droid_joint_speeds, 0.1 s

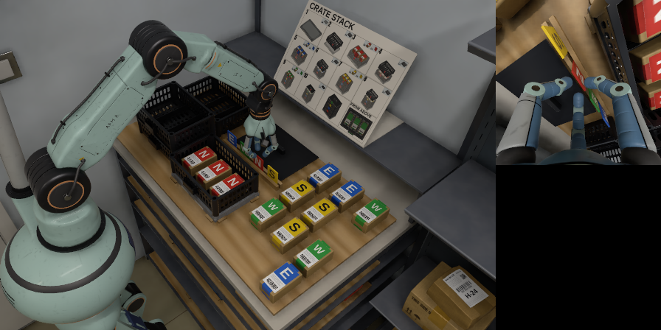R joints 4 41 87 0 48 -124, 558 -37 96, -1 0 -100, -51 86 1, 22, tips 0 -19 147, 16 10 146, -16 10 146. Torso joints 312. Base. Camera -105 -831 1091, 43 55 -71, 79 -62 0

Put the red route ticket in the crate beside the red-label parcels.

[0.00, 0.09, 0.01, 0.00, -0.11, 0.00, 0.84, 0.000, 0.000, 0.000, 0.000, 0.000, 0.000, 0.000, 0.000, 0.000, 0.000, 0.000, 0.000, 0.00]
